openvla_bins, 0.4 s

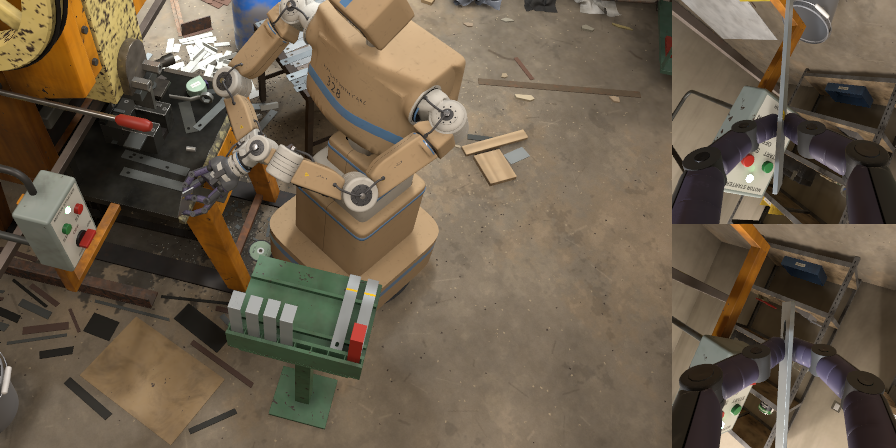R -423 -41 1891, -74 67 -8, 67 74 1, 0, tips 0 -5 144, 0 7 145. L -380 -76 1741, -85 46 27, 48 88 1, 0, tips 0 5 144, 0 -7 145. Base. Camera 1655, 5 -56 -83

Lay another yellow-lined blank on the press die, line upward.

128 128 128 128 128 128 0 128 128 128 128 128 128 132 126 127 128 128 128 8 128 152 142 128 95 149 128 128 128
